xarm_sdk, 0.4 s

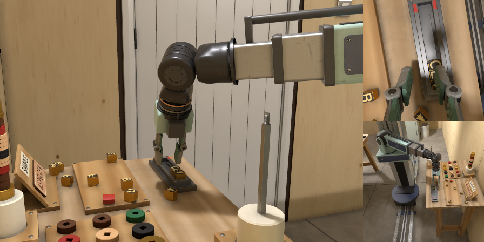R 454 463 849, 42 -4 -90, -13 -99 -2, 30. Base. Camera -353 719 1140, 91 -32 -24, -33 -94 0
arm.set_servo_cartesian([454.4, 463.4, 848.6, -178.8, -25.2, -8.2])
arm.set_gripper_position(267)
base.move(0.0, 0.0, 0.0)

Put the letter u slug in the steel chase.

arm.set_servo_cartesian([383.9, 553.8, 855.3, -179.6, -20.2, -38.0])
arm.set_gripper_position(294)
base.move(-0.1, 0.0, 0.0)
